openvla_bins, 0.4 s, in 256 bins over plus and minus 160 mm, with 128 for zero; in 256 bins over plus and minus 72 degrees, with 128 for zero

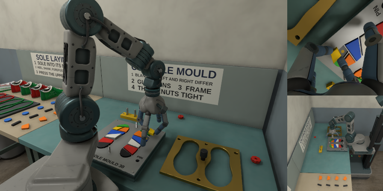R 35 145 730, 1 94 35, -92 -13 36, 22, tips 0 -20 156, 97 0 156, 0 21 157, -98 0 156. Base. Camera 450, 0 -94 -34

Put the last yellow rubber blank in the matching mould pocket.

114 135 129 128 119 125 11 128 128 128 128 128 128 128 128 128 128 128 128 128 128 128
